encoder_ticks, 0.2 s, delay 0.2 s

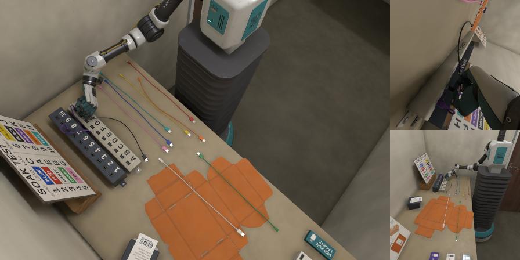R joints 18 20 70 83 -47 -154, 605 -270 879, 93 -3 -36, 0 100 -8, 0, tips 15 39 106, 19 52 109, 7 45 63, -10 43 56, -22 42 51. Torso joints 458. Base. Camera 737 410 2041, -36 -21 -91, -68 72 11
2250,2274,2842,2996,1513,298,0,15,39,106,19,52,109,7,45,63,-10,43,56,-22,42,51,458,0,0,2048

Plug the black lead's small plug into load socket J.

2250,2276,2808,3021,1512,261,0,19,51,99,22,40,100,7,45,63,-10,43,57,-21,42,51,458,0,0,2048
